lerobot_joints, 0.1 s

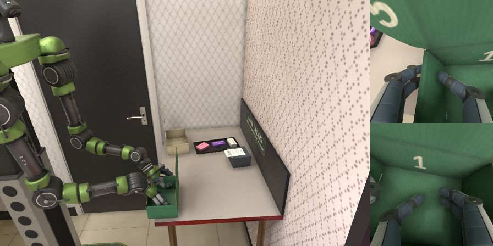R joints -18 0 86 35 -57 69, 550 -40 884, 58 -2 -81, 20 -96 17, 30, tips 0 -24 146, 12 23 146, -12 23 146. L joints -18 -4 89 20 -46 75, 575 97 908, 71 23 -66, -1 -94 -33, 17, tips 0 19 141, 12 -17 146, -12 -12 145. Torso joints 776. Base. Camera 693 -973 1797, -2 89 -45, 100 -1 -6
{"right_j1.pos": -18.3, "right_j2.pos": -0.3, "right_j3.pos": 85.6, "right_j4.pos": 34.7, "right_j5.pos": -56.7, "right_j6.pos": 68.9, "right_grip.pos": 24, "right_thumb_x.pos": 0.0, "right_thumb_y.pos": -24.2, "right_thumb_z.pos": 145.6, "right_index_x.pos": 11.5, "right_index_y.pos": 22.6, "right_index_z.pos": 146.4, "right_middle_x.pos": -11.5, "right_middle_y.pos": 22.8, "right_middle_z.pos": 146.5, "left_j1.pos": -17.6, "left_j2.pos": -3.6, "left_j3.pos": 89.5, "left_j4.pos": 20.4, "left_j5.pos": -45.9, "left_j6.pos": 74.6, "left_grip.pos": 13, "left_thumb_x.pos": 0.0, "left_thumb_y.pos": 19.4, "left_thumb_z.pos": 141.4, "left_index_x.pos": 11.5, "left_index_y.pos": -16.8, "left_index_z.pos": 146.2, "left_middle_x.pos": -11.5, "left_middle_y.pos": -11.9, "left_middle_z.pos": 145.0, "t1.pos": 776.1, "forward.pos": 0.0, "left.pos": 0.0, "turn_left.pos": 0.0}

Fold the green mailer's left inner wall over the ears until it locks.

{"right_j1.pos": -18.7, "right_j2.pos": 0.1, "right_j3.pos": 84.1, "right_j4.pos": 34.1, "right_j5.pos": -56.1, "right_j6.pos": 69.1, "right_grip.pos": 35, "right_thumb_x.pos": 0.0, "right_thumb_y.pos": -38.8, "right_thumb_z.pos": 148.3, "right_index_x.pos": 11.5, "right_index_y.pos": 22.7, "right_index_z.pos": 146.3, "right_middle_x.pos": -11.5, "right_middle_y.pos": 22.9, "right_middle_z.pos": 146.4, "left_j1.pos": -17.7, "left_j2.pos": -3.4, "left_j3.pos": 89.8, "left_j4.pos": 19.5, "left_j5.pos": -46.8, "left_j6.pos": 74.9, "left_grip.pos": 0, "left_thumb_x.pos": 0.0, "left_thumb_y.pos": 2.8, "left_thumb_z.pos": 135.0, "left_index_x.pos": 11.5, "left_index_y.pos": 5.2, "left_index_z.pos": 137.2, "left_middle_x.pos": -11.5, "left_middle_y.pos": 4.1, "left_middle_z.pos": 138.0, "t1.pos": 775.4, "forward.pos": 0.0, "left.pos": 0.1, "turn_left.pos": 0.0}
